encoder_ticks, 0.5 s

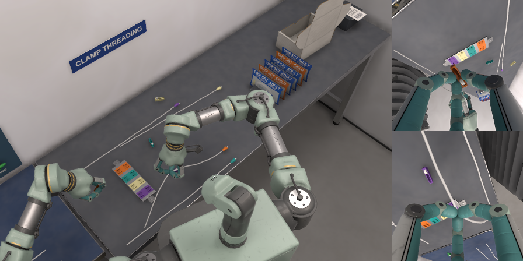R joints 90 20 -87 110 -117 100 102, 416 9 113, -5 17 -98, -74 66 16, 1, tips 0 -9 132, 7 4 132, -7 4 132. L joints 62 66 -46 118 -109 99 36, 439 253 170, 16 -50 -85, 95 30 0, 7, tips 0 15 147, 7 -7 146, -7 -7 146. Torso joints 261. Base. Camera -276 265 1368, 53 -27 -81, -44 -90 2
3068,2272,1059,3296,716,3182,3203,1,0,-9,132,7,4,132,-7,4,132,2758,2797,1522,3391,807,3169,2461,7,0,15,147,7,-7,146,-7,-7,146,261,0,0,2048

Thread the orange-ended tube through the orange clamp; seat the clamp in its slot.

3081,2230,1104,3050,807,3168,3028,0,0,-8,132,6,4,132,-6,4,132,2758,2797,1522,3391,807,3169,2461,0,0,9,145,5,-4,144,-6,-3,145,261,0,0,2048
